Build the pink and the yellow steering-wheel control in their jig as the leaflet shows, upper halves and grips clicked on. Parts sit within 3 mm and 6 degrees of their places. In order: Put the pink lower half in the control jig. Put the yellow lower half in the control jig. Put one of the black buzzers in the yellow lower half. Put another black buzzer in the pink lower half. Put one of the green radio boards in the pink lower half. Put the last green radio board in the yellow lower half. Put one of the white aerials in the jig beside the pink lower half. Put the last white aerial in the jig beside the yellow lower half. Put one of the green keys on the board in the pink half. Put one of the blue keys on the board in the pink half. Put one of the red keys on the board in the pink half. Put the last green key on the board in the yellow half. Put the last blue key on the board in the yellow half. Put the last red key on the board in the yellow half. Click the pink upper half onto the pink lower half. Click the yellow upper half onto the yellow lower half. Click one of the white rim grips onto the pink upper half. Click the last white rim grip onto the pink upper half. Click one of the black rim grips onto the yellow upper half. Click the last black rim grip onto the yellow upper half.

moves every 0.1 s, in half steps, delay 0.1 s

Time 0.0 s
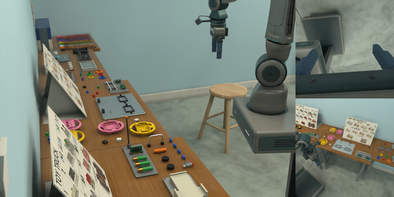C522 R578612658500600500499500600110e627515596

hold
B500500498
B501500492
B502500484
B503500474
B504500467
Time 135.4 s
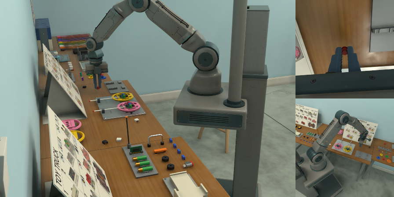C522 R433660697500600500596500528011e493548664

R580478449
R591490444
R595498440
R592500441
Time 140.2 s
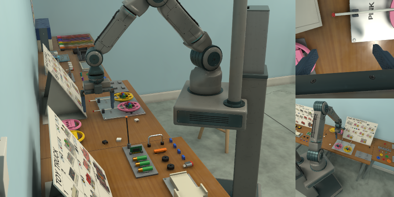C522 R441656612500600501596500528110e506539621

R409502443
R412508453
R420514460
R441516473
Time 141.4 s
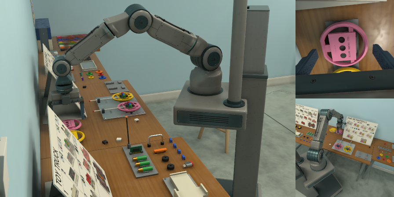C522 R413660596500600500596500528110e489561614

R500526500
R500524500
R501514502
hold
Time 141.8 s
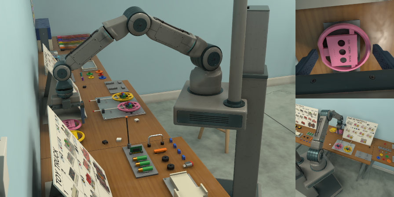C522 R413665596500600500596500528110e488563613

hold
R500500500500500500487
hold
hold
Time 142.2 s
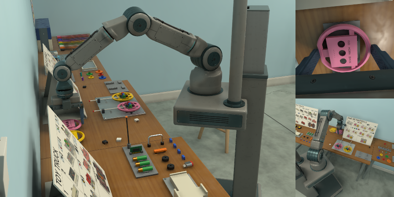C522 R413665596500600500596500528103e488563613

hold
hold
R500500500500500500490
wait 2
R500490500
R500480500
R505466502500496500500
R511460504500488500500
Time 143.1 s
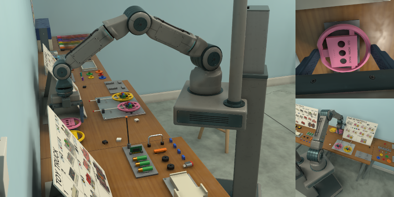C522 R413663596500600500596500528102e488562613

R525468506500470500500
R538484511500452500500
R550494516500438500500
R557496522500430500500
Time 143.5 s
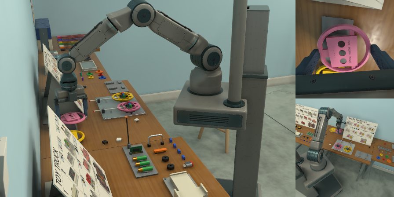C522 R419657598500600500586500551102e492555616

R561498522500426500500
R560500525500424500500
R558500526500424500500
R557498528500426500500
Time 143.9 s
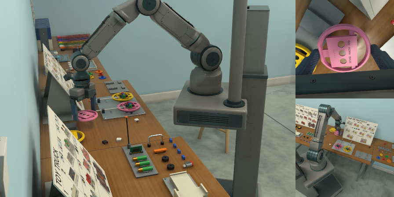C522 R432657603500600500547500588102e497546623

R557498531500426500500
R555498532500424500500
R554500534500424500500
R555500536500426500500
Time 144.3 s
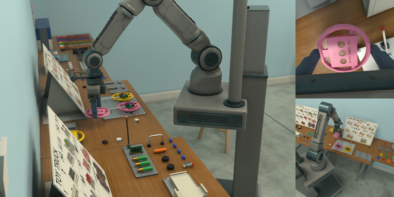C522 R444657609500600500494500600102e502539631

R553500537500426500500
R550498541500424500500
R548498541500424500500
R547500544500424500500
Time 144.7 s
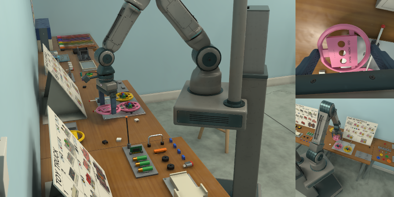C522 R455657617500600500442500582102e507533640

R545500545500426500500
R544500548500426500500
R543498548500424500500
R541500549500424500500
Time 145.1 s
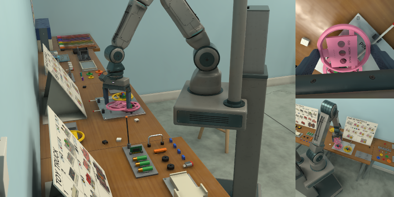C522 R464657626500600500408500540102e512530649

R537500551501426502500
R536500549500430500500
R529498539500442500500
R521500530500458500500
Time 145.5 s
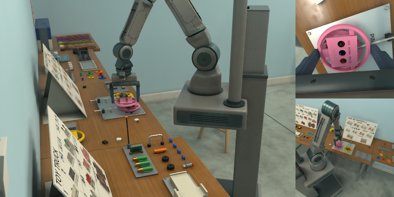C522 R472657636500600500401500488102e517527658

R510506517500476500500
R504508509500490500500
R501506502502496499500
hold
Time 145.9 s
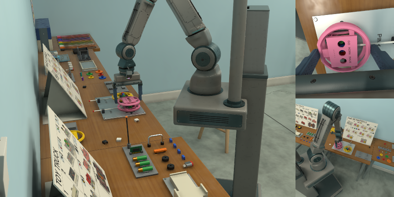C522 R474658640500600500404500473102e518527661

R500500500500500500500
hold
hold
R500502500
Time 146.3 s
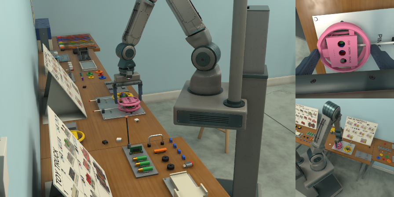C522 R474658640500600500404500472102e518527661

R500506500
R501510502
R501510502
R500510500
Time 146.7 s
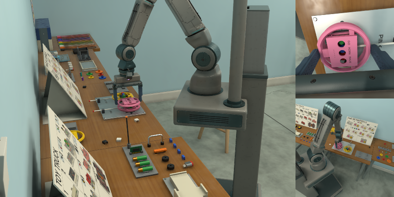C522 R474660640500600500404500473102e517528661

R500512500
R500512500
R500512500
R500508500
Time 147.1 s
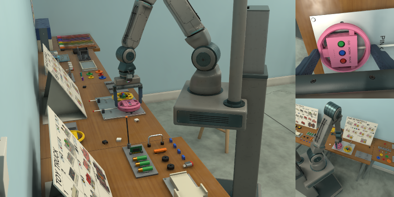C522 R474662640500600500404500473102e515529661

R500506500
hold
hold
R500508500
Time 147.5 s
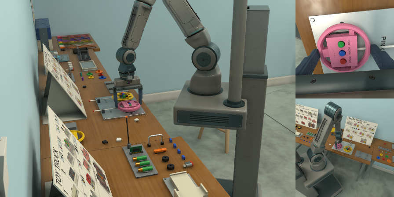C522 R474663640500600500404500472102e514529661

R500514500
R500518500
R500520500
R500520500
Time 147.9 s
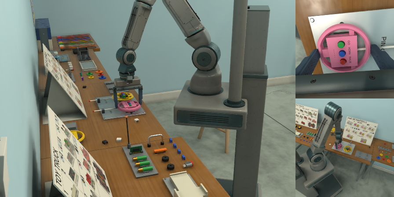C522 R474664640500600500404500472103e513530661

hold
R500512500
R500506500
R500502500
R500500500
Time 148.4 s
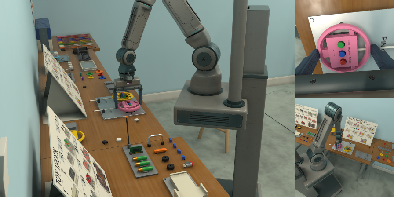C522 R474664640500600500404500472103e513530661

hold
hold
R500500500500500500510
hold
hold
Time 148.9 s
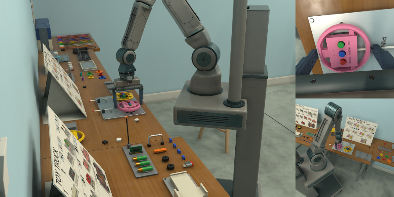C522 R474664640500600500404500472110e513530661

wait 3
R501490502
R500480500
R498470496
R493466490
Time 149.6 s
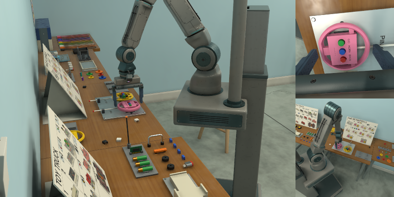C522 R474661640500600500404500472110e515529661

R482474475
R469486457
R453496434
R440498420
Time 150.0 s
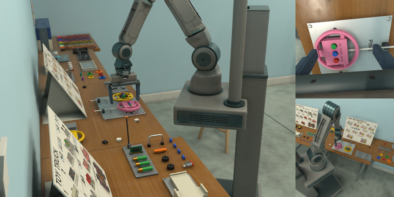C522 R470657633500600500404500473110e517528659

R437500413
R437502413
R437502413
R434500412
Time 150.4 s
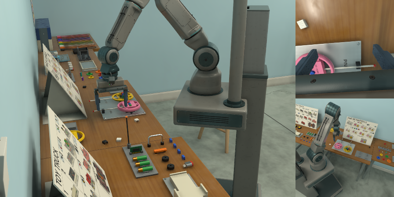C522 R456657615500600501404501472110e506534652

R434500412
R436500411
R437500413498500501500
R437500413
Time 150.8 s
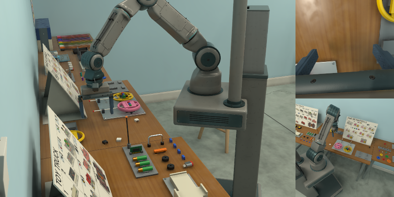C522 R442656597500600501404501473110e495543643

R435500413
R435502413
R439508418
R446514428
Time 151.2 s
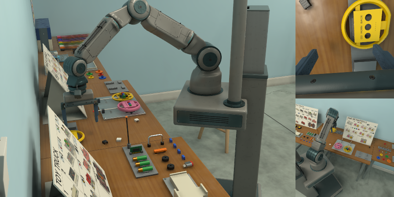C522 R428657579501600500404501473110e487555632

R461516450
R477516469
R490510487
hold
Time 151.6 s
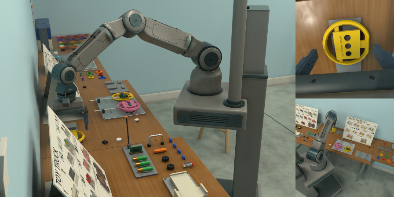C522 R421660569500600500404500473110e482567623

hold
R500500500
R500502500
R500510500
R500520500
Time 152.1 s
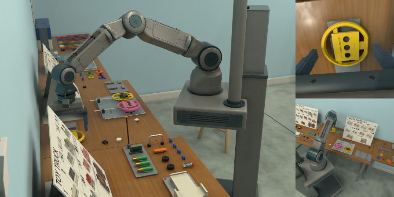C522 R421660569500600500404500473110e482568622

R500526500
R500524500
R501514502
hold
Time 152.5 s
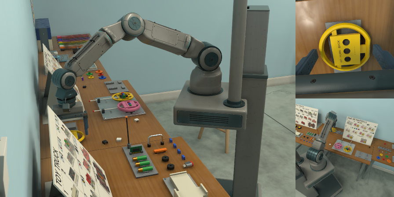C522 R421665569500600500404500472110e481570622

hold
R500500500500500500487
R500500500
hold
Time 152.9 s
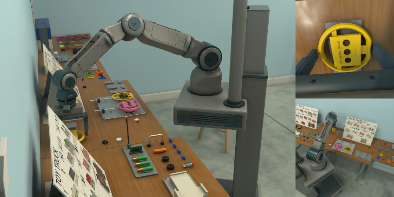C522 R421666569500600500404500472108e481570622

hold
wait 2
R500490500500500500490
R501480502
R503466505500506500500
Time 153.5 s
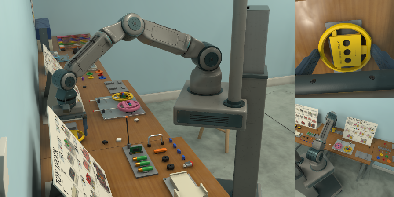C522 R421664569500600500404500472103e481570622

R509460514500512500500
R520468533500528500500
R530482550499546498500
R536494567501562497500
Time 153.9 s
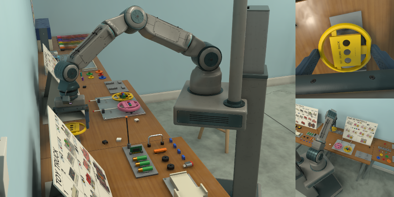C522 R424658573500600500401500487103e484563624

R541498578501572497500
R545498583502576499500
R544498585500576500500
R542500584500574500500
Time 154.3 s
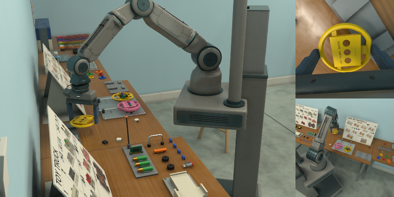C522 R433657589500600500408500538103e490551631

R540500585501574497500
R540498585501574497500
R540500585502576499500
R538500586502576499500
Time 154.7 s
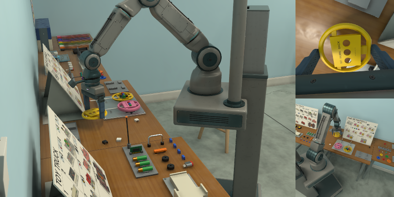C522 R441657607500600500441500581103e498541636

R536500587502574499500
R536498587500574500500
R536500587500574500500
R535500588499576498500
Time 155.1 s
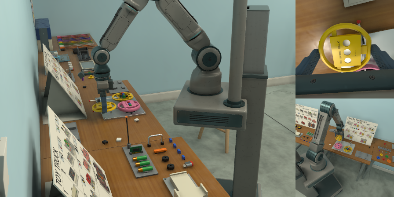C522 R449657625499600500492500600103e506534640

R533500588501576497500
R531500589502574499500
R531500589500574500500
R529500590500574500500
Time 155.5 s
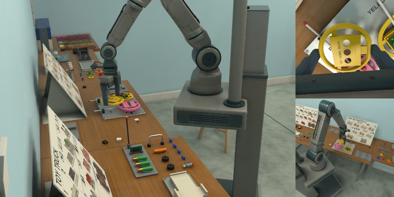C522 R457657643500600500545500589103e511531644

R529498590502574499500
R527498587502574499500
R527500585500570500500
R521500572500558500500
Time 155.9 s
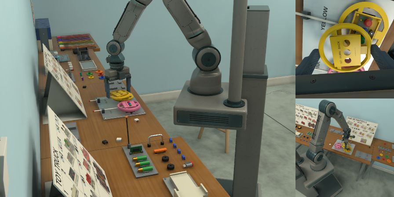C522 R463657662500600500585500553103e514529648

R514502553500542500500
R506506528502524499500
R504508514502510499500
R501506502
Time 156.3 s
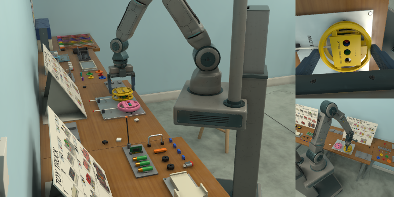C522 R465658671500600500596500528103e514529651

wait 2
R500500500
hold
R500504500498502501500
R501508497
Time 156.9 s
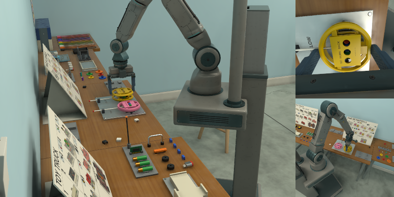C522 R466659671500600500596500528103e513529651

R502512499
R500512500
R500512500
R500510500
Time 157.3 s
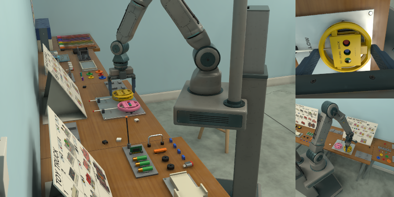C522 R466661671500600500596500527103e512530652

R500510500
R500508500
R500506500
hold
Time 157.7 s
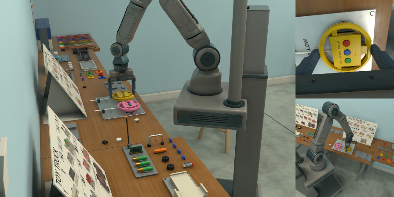C522 R466663671500600500596500527103e510531652

hold
R500508500
R500512500
R500516500
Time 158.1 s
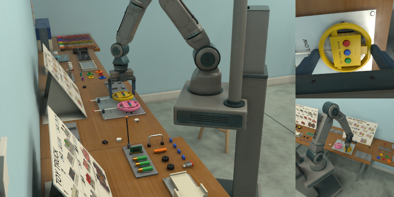C522 R466663671500600500596500527103e510531652

R500520500
R500522500
R500518500
R500512500
R500506500
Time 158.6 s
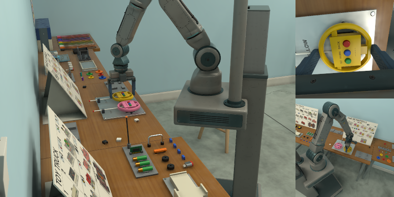C522 R466664671500600500596500527103e509531652

R500502500
R500500500
hold
hold
R500500500500500500510
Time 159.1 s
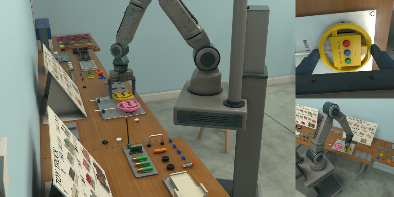C522 R466664671500600500596500527103e510531652

hold
hold
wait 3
R500490500
R500480500
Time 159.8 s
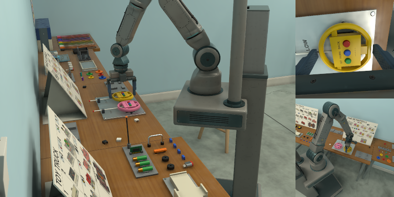C522 R466664671500600500596500527110e510531652

R500468496500498500500
R501466488500490500460
R500474467500474500460
R502488444500458500460
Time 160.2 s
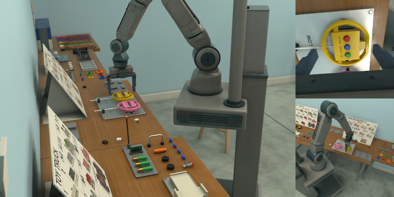C522 R466658670500600500595500530110e514528651

R503496421500442500460
R503500408500430500460
R504500401500424500474
R503500399500424500500
